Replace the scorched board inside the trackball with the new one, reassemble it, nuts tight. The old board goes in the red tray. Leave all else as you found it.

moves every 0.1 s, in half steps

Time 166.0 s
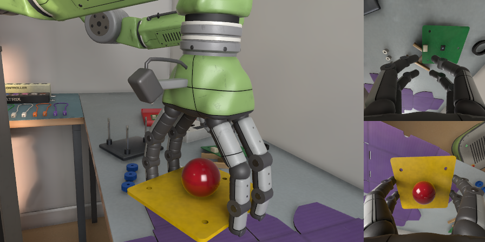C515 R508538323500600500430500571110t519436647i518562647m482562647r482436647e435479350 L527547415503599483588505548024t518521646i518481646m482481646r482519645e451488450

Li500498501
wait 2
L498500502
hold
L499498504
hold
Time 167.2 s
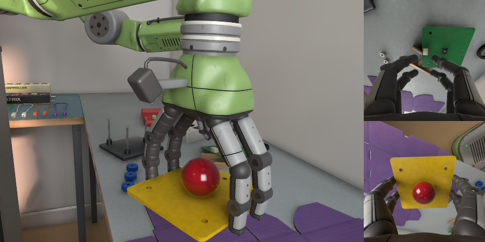C515 R508538323500600500430500571110t519436647i518562647m482562647r482436647e436479350 L527553415503598482588506547027t518521647i518479647m482479646r482521646e451489451

L498544500498500498500t500497500i500503500m500503500r500498500
L498534500t500494500i500505500m500505500r500496500
L498520502i500505500r500496500
L498508502t500494500i500505500m500505500r500496500
Lt500494500i500505500m500505500r500496500
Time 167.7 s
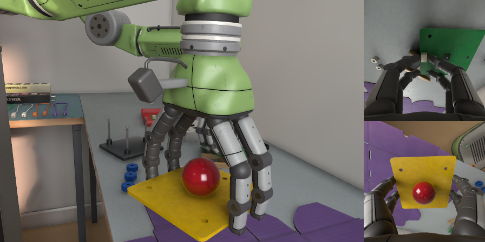C515 R508538323500600500430500571110t519436647i518562647m482562647r482436647e436479350 L527559415504598481588506547013t518514647i518485647m482485647r482517646e451490451

Lt500495500i500505500m500505500r500496500
Lt500495500i500501500m500505500r500496500
L498500500t500499499m500505500r500496500
Lt500500499i500500499m500505500r500496500
Lm500505500r500495500
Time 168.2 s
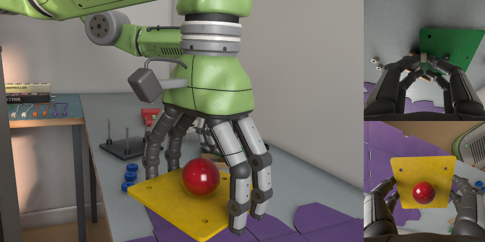C515 R508538323500600500430500571110t519436647i518562647m482562647r482436647e436479350 L527559415504598481588506547010t518511646i518485647m482492647r482511646e451490451

Lm500505500r500495500
Lr500495500
Lt500501500r500495500
Lt500491496i500515494m500515492r500486493
Lt500481490i500529485m500528482r500473483
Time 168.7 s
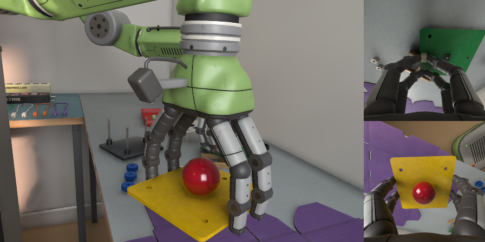C515 R508538323500600500430500571110t519436647i518562647m482562647r482436647e436479350 L527559415504598481588506547007t518510646i518487646m482495647r482506646e451490451

L498494500t500474485i500537477m500537472r500464474
L498476498r500466475
L494462489r500466475
L482476456508500499500m500536474
L468502423514500498500
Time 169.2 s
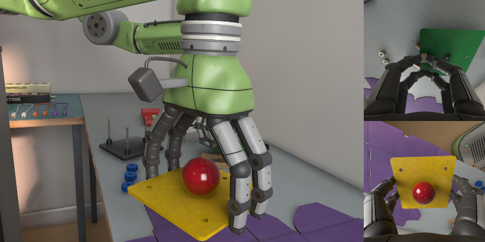C515 R508538323500600500430500571110t519436647i518562647m482562647r482436647e436479350 L524555409504599485588504548006t518509645i518488646m482496646r482505645e450489449

L470512421514500498500
L476514443512500498500
L488514469
L493514493t500481490i500528485m500528482r500473483
L498508502t500493497i500510496m500511495r500490495
